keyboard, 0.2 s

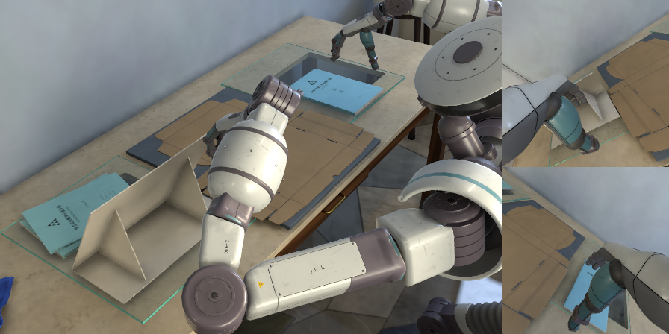R 300 871 1773, 0 100 0, -83 0 55, 119, tips 21 -14 152, 30 130 154, 6 130 155. L -68 843 1197, -5 100 3, 83 6 -56, 87, tips 21 -4 153, 30 -111 155, 6 -112 154. Base. Camera 1102, -2 59 81, 100 4 0

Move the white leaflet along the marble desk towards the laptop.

L> a19 r34 s13 i2 j2 x19 thumb 1 -7 0 index 0 7 0 middle 0 7 0
